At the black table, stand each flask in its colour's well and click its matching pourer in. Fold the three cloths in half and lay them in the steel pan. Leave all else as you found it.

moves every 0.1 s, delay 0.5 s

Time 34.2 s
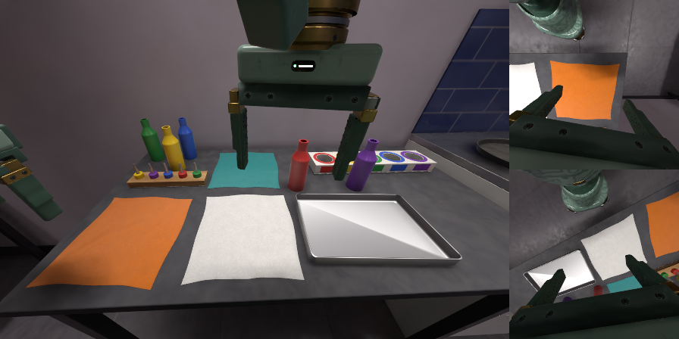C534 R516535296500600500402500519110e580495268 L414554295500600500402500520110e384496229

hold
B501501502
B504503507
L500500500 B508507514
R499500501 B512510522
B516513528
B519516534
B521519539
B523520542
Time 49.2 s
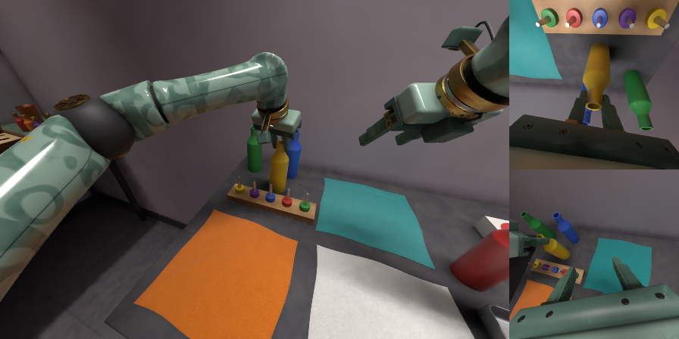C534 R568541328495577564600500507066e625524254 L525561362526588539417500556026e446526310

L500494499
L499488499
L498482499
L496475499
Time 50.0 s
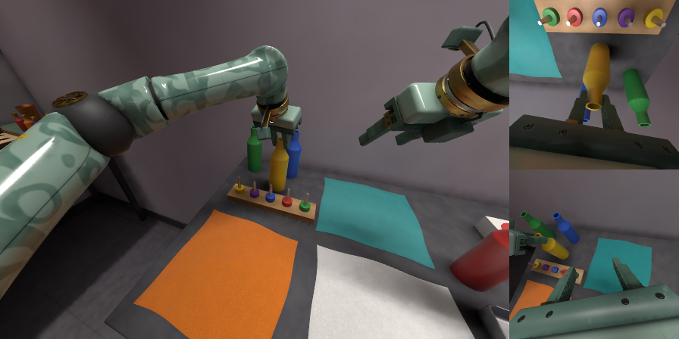C534 R568541328495577564600500507066e625524253 L525558362526588539417500556026e446525310

R489502514500499500500 L469478502501496499500
R485503521 L462485502500496500500
R483504526501499499500 L459491502500495500500
R481504529 L456495503500494500500
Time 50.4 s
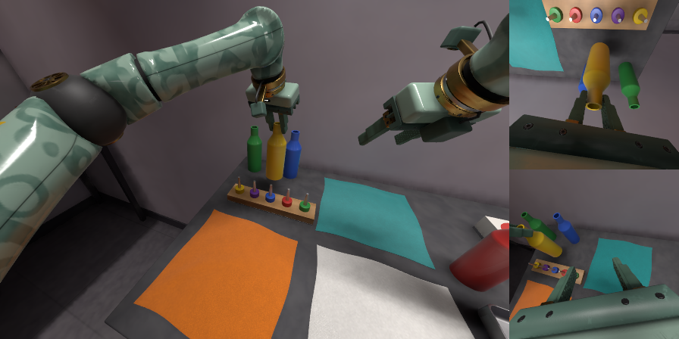C534 R567541329495577564600500507066e624524254 L521546362526588539417500555026e446520308

R479504531501499500500 L456496502500494500500
R478505532502498500500 L462496501500495500500
R479505532 L470497501500496500500
R479504531 L479498501499497500500
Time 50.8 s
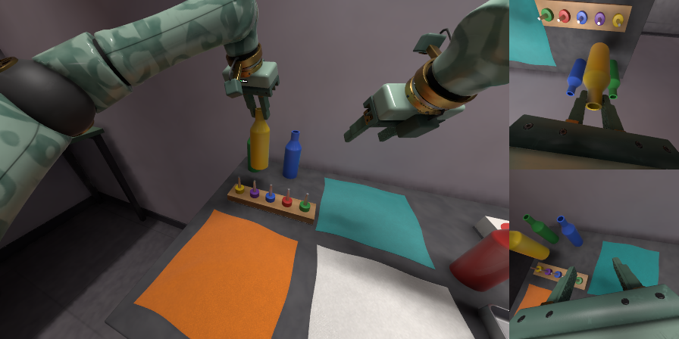C534 R562542337495577564600500508066e620524259 L507538363524588541414500551026e438516306

R479504531501499500500 L486498500
R479504531502498500500
R480504530
R483504525 L500498499
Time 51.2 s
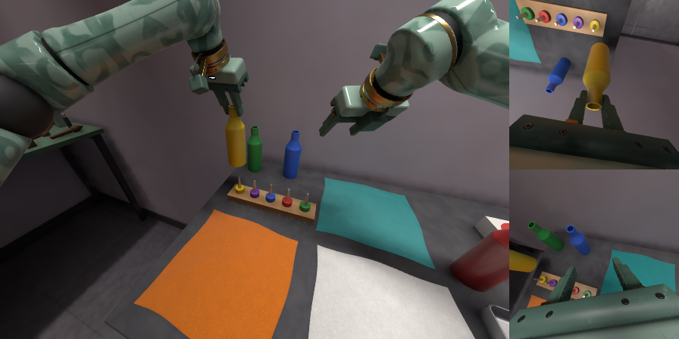C534 R554544350494576565600499510066e611524269 L490536364521588543410500544026e424516304

R486503520501499500500
R490501514
R494500509
hold
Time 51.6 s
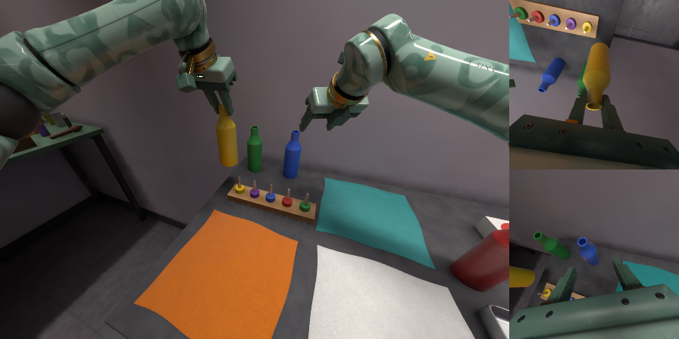C534 R545547364493575565599499511066e598525277 L486536365520588543409501542026e420516303

hold
R500498499
hold
R499499499
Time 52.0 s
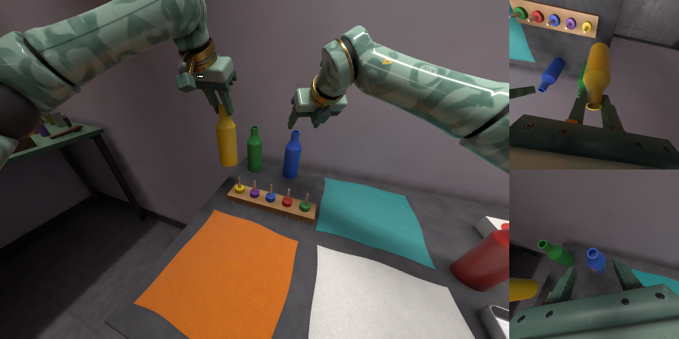C534 R539548372493575565599499512066e588527282 L485536365520588543409500542026e420516302

R499501501
R500504502501499500495
R500508505
R500512508501500501495
R499515510
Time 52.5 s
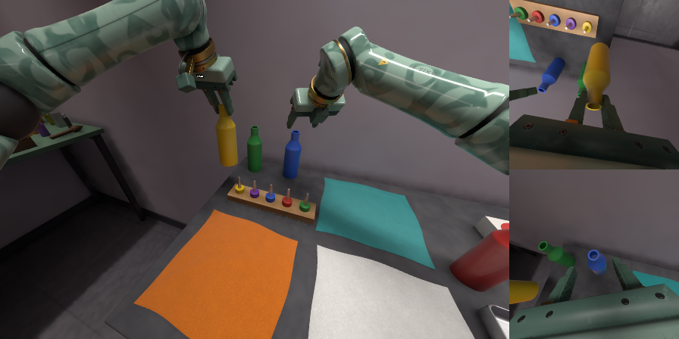C534 R539548373493575566599499512066e587527283 L485536365520588543409500542026e420516303

R500516511501500500495
R499516511
R499514511500500500496
R499511509
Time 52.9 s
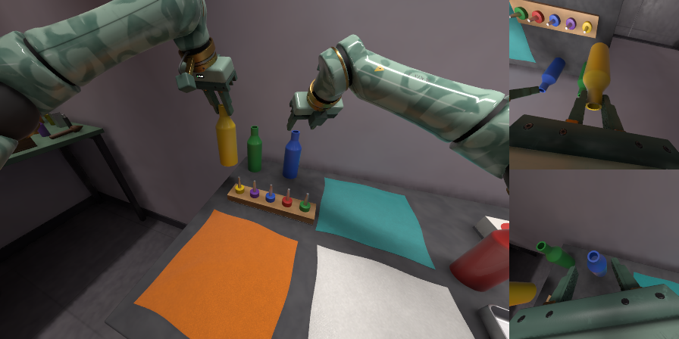C534 R539551375492574566599499513056e587528283 L485536365520588543409500542026e420516303

R499508506
R500505503
R500502502
R500500501
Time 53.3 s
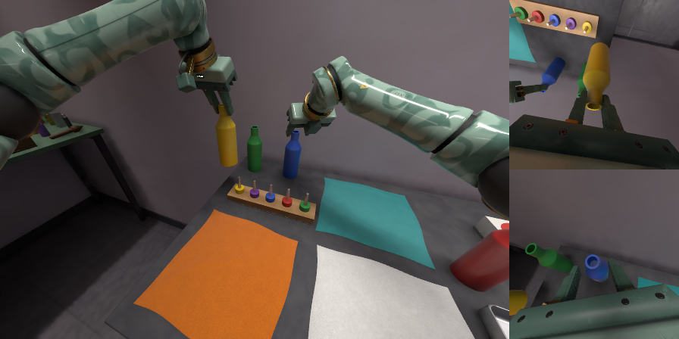C534 R538558380492574567599499513047e584533285 L485536365520588543409500542026e420516303

hold
hold
hold
hold
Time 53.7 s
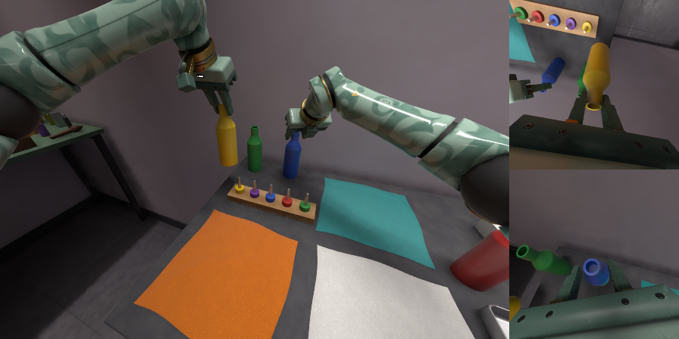C534 R538562382492574567599500513047e581535286 L485536365520588543409500542026e420516302

hold
R500498498
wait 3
R500499499500500500460
R500499499500500500460
R500499499500500500460
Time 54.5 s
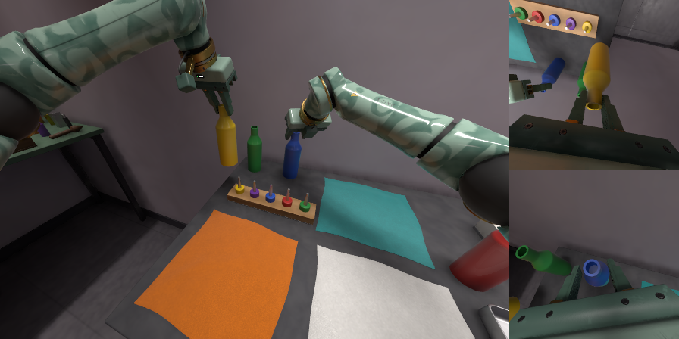C534 R538561382492574567599500513047e581535286 L485536365520588543409501542026e420516302

R500499499501500500490
R499499499501500500490
R500499499500500500490
hold
hold
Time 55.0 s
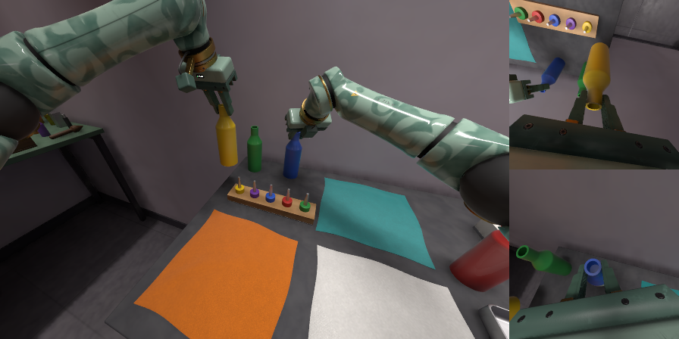C534 R538561382492574567599500513026e581535286 L485536365520588543409500542026e420516303

hold
hold
hold
R499497499
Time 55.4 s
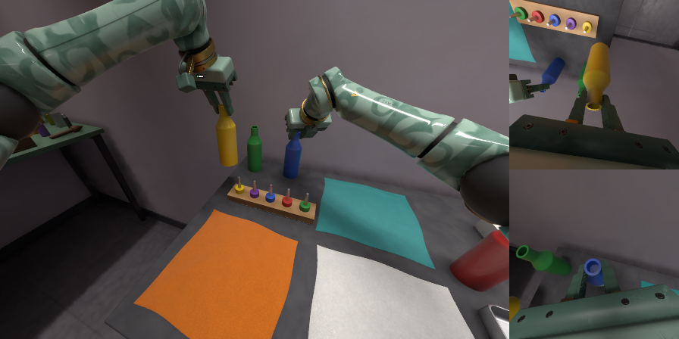C534 R538561382492574567599499513026e581535286 L485536365520588543409501542026e420516302

R499494499
R500488498
R502482496 L500498498
R504475493501501500500
R506471489
R511472483500502500500
R516474478500503500500
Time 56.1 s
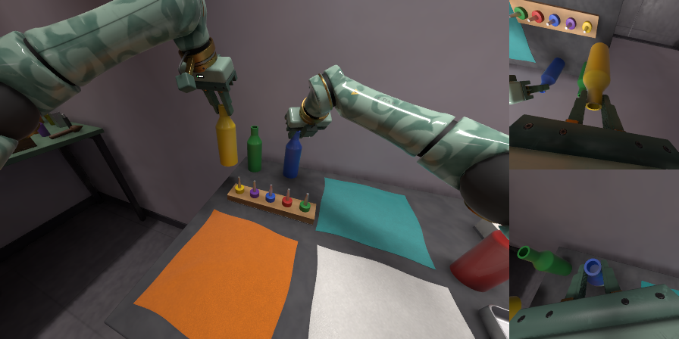C534 R538560382492574567599499513026e581535286 L485536365520588543409501542026e420516302

R521480473501503500500
R525487469500504500500
R528492466500504500500
R529495465500504500500
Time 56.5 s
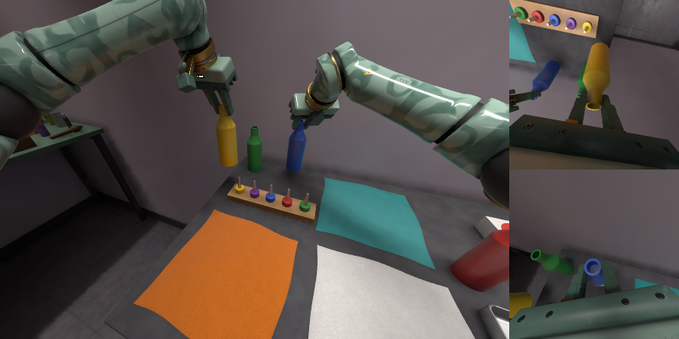C534 R540550379493574567599499512026e583530285 L486536365520588543409501542026e420516302

R530497465500505500500
R529498466500505500500
R525499470500504500500
R520498475500503500500
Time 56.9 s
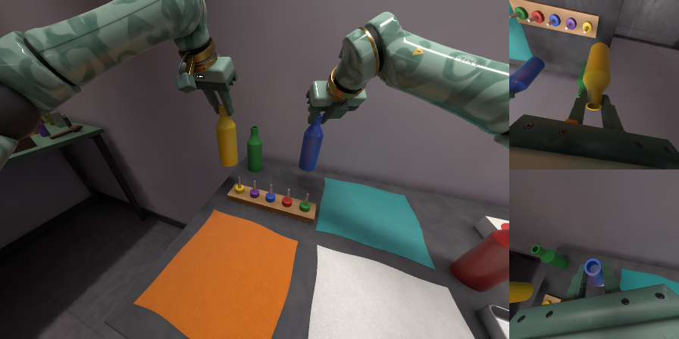C534 R550544368496574567600499506026e594525279 L486536365520588543409501542026e420516302

R514498482
R509498489500502500500
R504499494
hold
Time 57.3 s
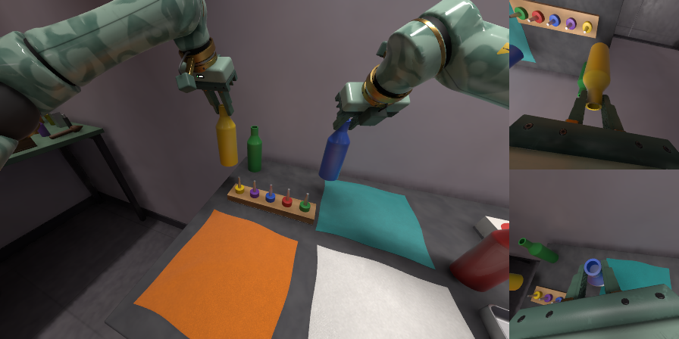C534 R562543353500573568600499500026e610524269 L486536365520588543409501542026e420516302

hold
hold
hold
hold
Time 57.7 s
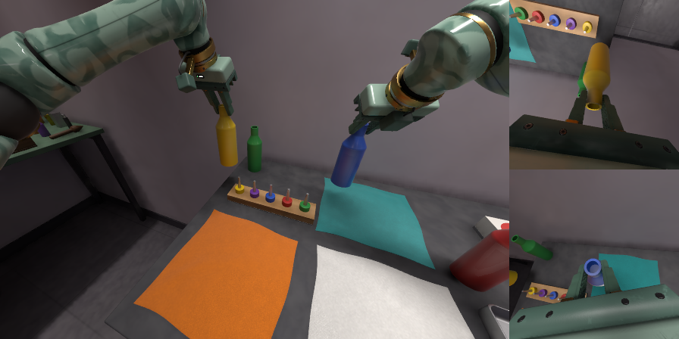C534 R567543347503574568600500497026e616524264 L486536365520588543409500542026e420516303

B500498500
B500497500
B500496499
B500495499
B499495499
B499494499
B499493499
